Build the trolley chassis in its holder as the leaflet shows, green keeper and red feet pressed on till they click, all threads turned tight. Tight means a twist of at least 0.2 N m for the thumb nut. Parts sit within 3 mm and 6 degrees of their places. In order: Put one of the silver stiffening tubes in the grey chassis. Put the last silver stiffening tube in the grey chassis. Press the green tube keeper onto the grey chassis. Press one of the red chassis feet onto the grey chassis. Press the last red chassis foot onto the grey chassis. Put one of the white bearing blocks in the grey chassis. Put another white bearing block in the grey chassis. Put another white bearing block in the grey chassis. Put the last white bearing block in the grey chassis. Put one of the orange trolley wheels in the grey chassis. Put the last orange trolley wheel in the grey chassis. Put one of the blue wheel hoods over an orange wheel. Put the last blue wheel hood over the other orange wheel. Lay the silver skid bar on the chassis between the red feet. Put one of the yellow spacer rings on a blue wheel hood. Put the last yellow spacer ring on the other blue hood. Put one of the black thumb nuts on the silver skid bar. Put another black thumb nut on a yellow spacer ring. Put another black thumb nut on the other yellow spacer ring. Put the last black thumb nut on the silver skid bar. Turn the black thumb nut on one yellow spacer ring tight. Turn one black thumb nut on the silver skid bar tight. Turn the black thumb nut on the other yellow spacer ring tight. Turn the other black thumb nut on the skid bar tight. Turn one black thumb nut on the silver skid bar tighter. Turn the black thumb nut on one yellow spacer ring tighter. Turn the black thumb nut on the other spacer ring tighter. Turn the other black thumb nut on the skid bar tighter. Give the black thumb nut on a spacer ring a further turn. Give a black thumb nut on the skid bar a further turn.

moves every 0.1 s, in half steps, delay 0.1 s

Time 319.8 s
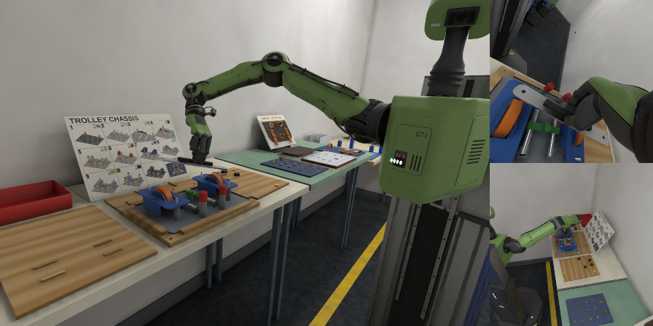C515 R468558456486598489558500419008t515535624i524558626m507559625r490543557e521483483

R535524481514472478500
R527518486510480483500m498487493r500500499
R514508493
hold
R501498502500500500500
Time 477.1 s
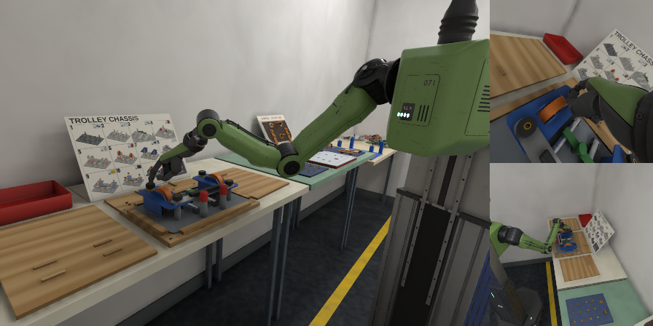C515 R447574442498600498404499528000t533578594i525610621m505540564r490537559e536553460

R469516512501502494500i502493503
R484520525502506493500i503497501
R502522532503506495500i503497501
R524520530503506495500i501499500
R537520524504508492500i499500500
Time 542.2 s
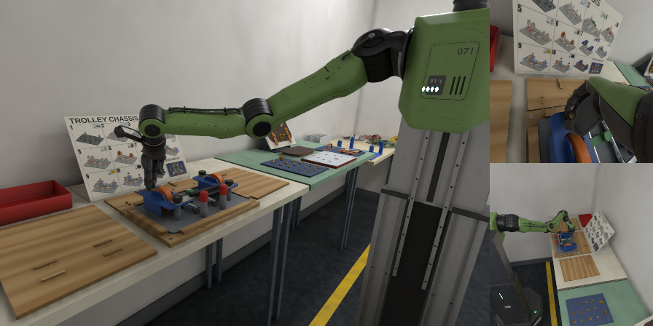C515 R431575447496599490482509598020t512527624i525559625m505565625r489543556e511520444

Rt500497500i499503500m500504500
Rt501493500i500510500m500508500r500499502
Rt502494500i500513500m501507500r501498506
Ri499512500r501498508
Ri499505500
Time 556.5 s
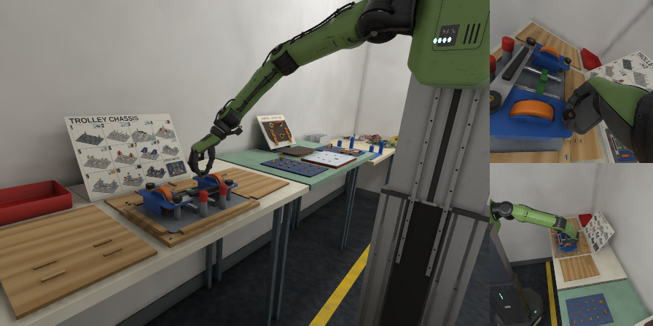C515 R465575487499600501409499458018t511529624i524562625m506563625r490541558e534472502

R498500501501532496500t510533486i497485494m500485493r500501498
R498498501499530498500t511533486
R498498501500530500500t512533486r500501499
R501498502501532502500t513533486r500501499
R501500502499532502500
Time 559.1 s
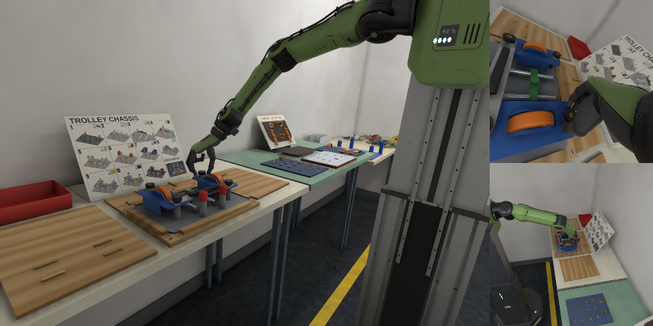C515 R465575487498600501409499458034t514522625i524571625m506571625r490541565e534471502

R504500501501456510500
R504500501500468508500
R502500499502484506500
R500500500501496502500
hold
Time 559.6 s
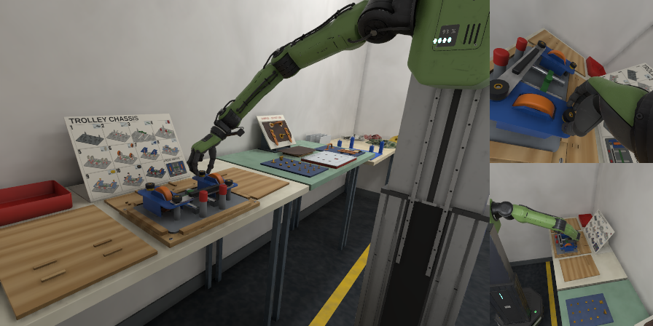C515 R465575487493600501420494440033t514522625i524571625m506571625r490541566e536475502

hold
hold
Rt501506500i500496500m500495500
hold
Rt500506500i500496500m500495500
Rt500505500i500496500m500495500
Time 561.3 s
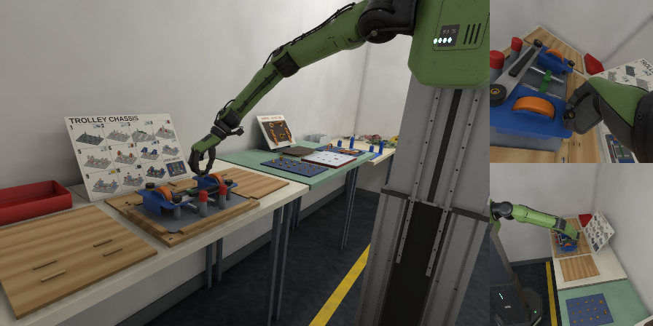C515 R465575487496600501415497448018t513530624i524562625m506564625r490541560e535474502

R498500501501520496500t505530487i498487495m500485493r500501497
R498498501499520496500t507531487
R498498501499520496500r500501498
R496498501501520498500r500501498
R498498501501520498500
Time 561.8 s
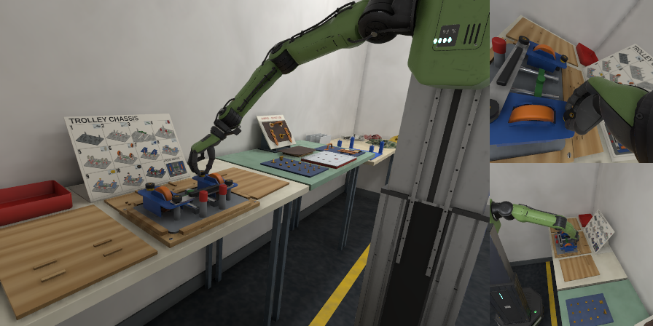C515 R465575487500600501407500464017t511530624i524560624m507564625r490542556e533471502

R499498502499520498500
R497500503500520500500t512531487r500501500
R497498503500522500500
R499498502500522500500
R497500503500522500500t515531487
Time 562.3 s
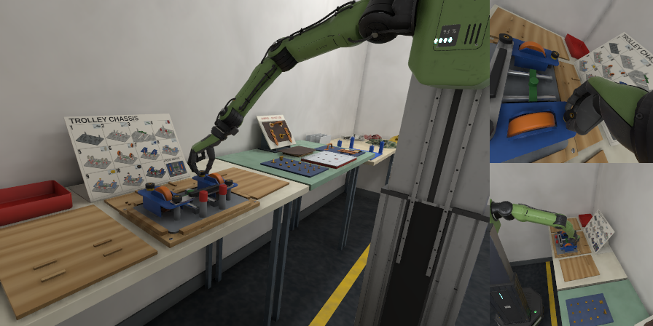C515 R465575487501600500402501481017t508530623i524560624m507564625r490543556e532469501

R499498502501520502500
R499498502499520502500t517532487
R499498502499522502500
R499498502499522504500
R499498502499520504500t518532486i497488495m498484493
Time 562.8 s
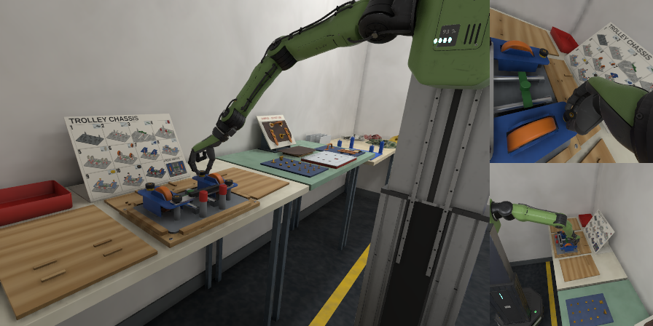C515 R465575486498600499400498501017t512530624i524559624m507564625r490543556e532469501

R499498504497520505500
R500498506497520505500
R500498506497516505500t509530487
R500498506499512504500
R500498506499510502500
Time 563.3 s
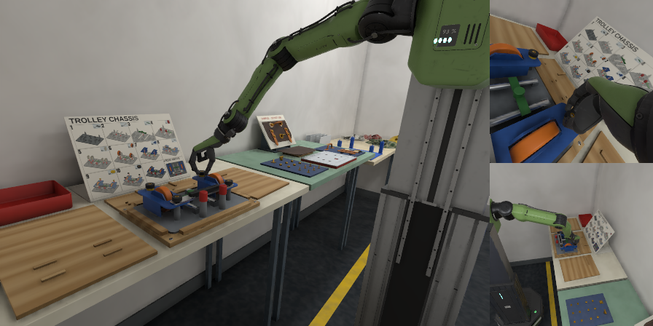C515 R465575486495600497401495514016t517531624i524559624m506565625r490543556e532469501

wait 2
Rt506523491i498492497m499487494
Rt502508498i499497499m500495499
Rt500499500i500501500m500501500
R498498507502500501500t501498500i500502500m500502500
Rt501498500i500503500m500503500
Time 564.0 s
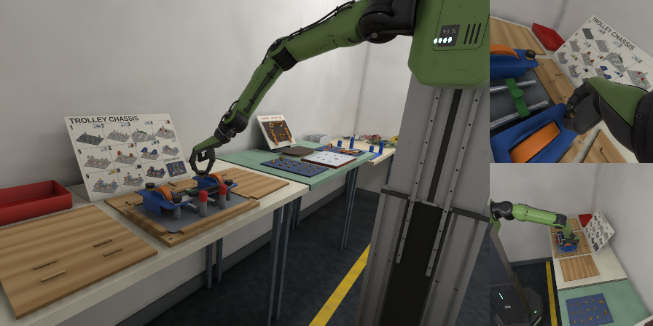C515 R465575487495600497401495515021t516528624i524561624m506567625r490543556e532469501

R501500502500498500500t500497500i500503500m500504500
R500500500503480495500t499495500i500508501m500504500r500498504
R498500499505460490500t498495500i499509501m500502500r500499505
R498500499506442492500t499497500i500506501r500499505
R499500498505432496500i500502500r500499505
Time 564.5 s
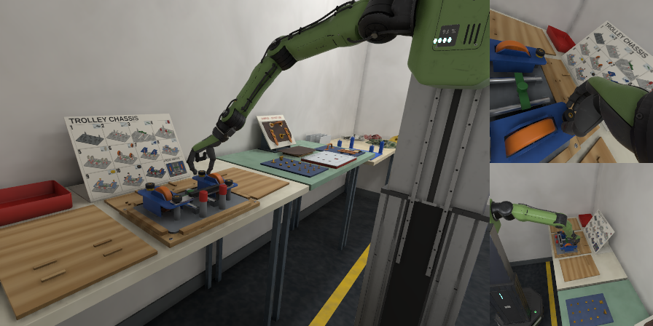C515 R465575487500600500401500487033t516522624i524571625m506571626r490542561e532469501

R502500499503434503500r500499505
R504498501501442510500t500501500r500499504
R504500501501456510500
R504500499501468510500
R502500499500484506500
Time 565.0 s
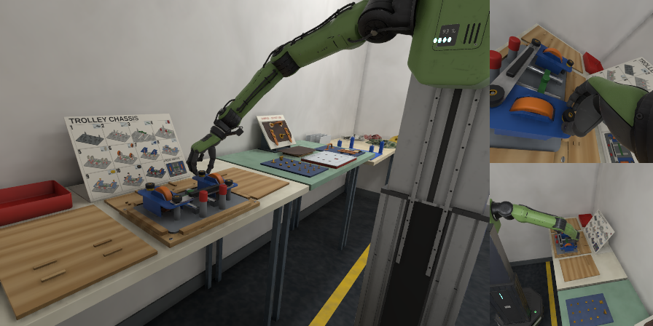C515 R465575487493600501419495442033t516523624i524571625m506571626r490540566e535475502

hold
R500500500500500500500
R500500500
hold
hold
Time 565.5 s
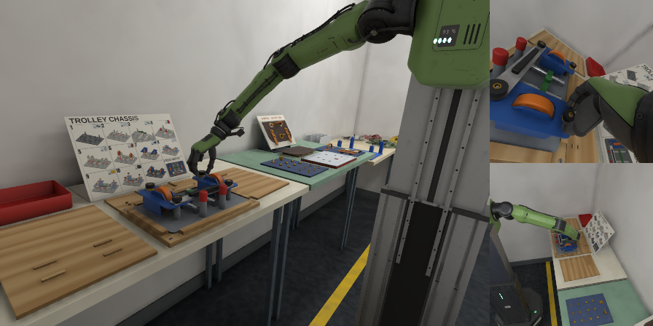C515 R465575487492600501420494441033t516523624i524571625m506571626r490540566e536475502

Rt499504500i500496500m500494500
hold
Rt500504500i500495500m500494500
Rt500504500i500495500m500494500
Rt500501500i500495500m500494500
Rt500499500i500495500m500500499
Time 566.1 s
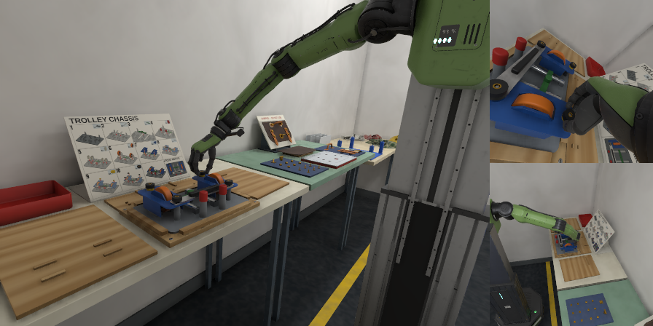C515 R465575487492600501420494441022t515527624i524564625m506564626r490540566e536475502

Ri500495500
Rt501508498i499498499m500494498
Rt502520494i498494497m499488496r500500497
Rt502525492i498491496m499486495
R502498499500502500500t502523493i498490497r500500497
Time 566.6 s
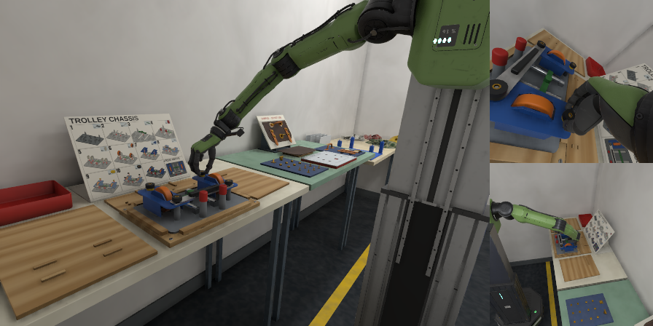C515 R465575487492600501420494441019t515528624i524562625m506563626r490540564e536475502

R500498500499508498500r500500497
R499498498498514494500
R498498499500518494500r500500497
R498500501500518494500r500500497
R498500501500518494500t504525491i498489496m500486494
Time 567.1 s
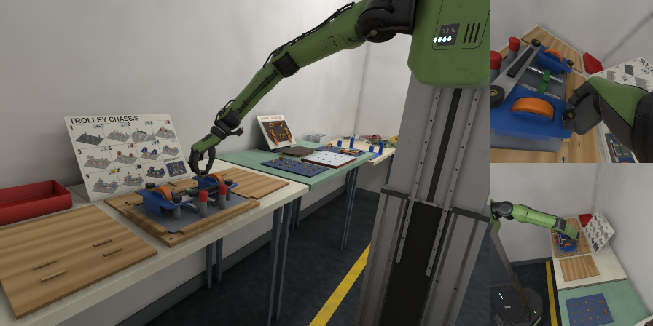C515 R465575487496600501414497450018t513529624i523562625m506563626r490540560e535473502

R498498501501520496500t506528489i498487495m500484493r500501498
R499500502499520496500t507531488i498486495m499483492r500501498
R499500502499520496500t508531487i498487495
R499498502501520498500r500501499
R499498502501520498500t510531487
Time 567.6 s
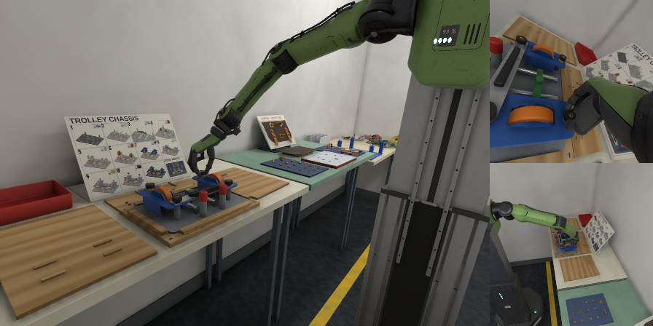C515 R465575487500600501406500466016t510529624i524560625m505562625r490542557e533471501

R499498502499520498500
R499498502500520500500
R499498502500520500500
R499498502500522500500t513531487i497487495r500501499
R501498502501522502500
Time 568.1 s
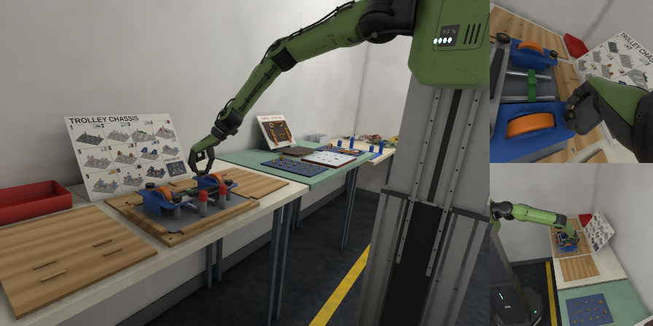C515 R465575487501600500401501485016t508530623i525560625m505562625r490543556e532469501

R501498502499520502500t515531487i496487495
R501498502499520502500
R501498502499522502500
R501498502497522505500t518531487
R502498501497520505500
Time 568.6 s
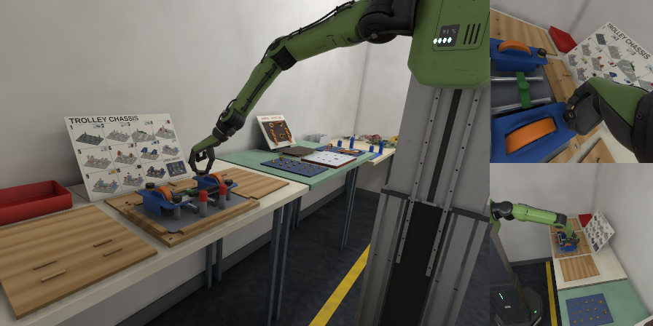C515 R465575487498600499400498502016t507530623i523560625m505562625r490543555e532469501

R502498501497518505500
R502498501499516502500t520532486i498486494
R502498501499512502500
R502498499499508502500
Rt519530487i495483493m501487494
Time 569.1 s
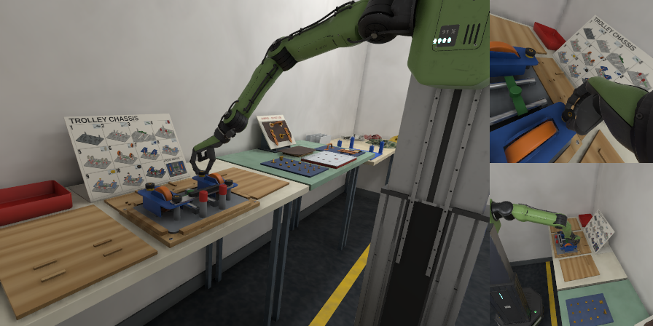C515 R465575488495600498401495514014t509531623i526562625m504559625r490543555e532469501

R499498496
hold
hold
hold
Rt511516496i498490497m500494498
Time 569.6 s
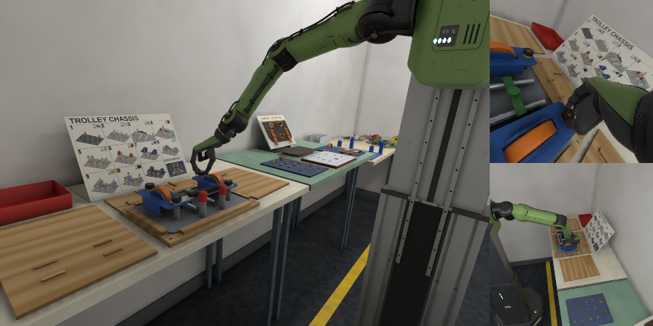C515 R465575488494600498401495515015t510531623i524563625m506559625r490543555e533470501

Rt499500500i500499500m499500500
Rt500499500i500501500m500501500
R501498498t501498500i500503500m500503500
Rt502497500i500504500m500504500
R501498498499496498500t503493500i500508500m500510500r500499503
R499500498503478495500t505494501i499506500m501510500r500499505
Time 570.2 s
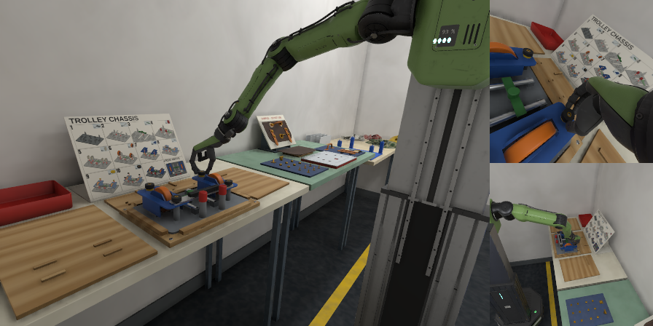C515 R465575487495600497401495514026t510525623i524568625m505565625r490543556e532469501

R499500498506460492500i499502500m501506500r500499505
R500502500506444492500t503500501r500499505
R500500500505432496500r500499505
R500500500503434503500t501501500r500499504
R502500501500442508500r500499503
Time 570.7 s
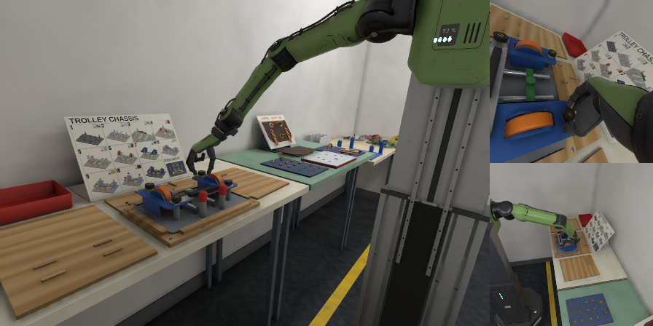C515 R465575487499600501407499463033t514523625i523570625m506571625r490541564e534471502

R504500501501456510500
R502500499501468510500
R501498498500484506500
R502500499501496502500
hold
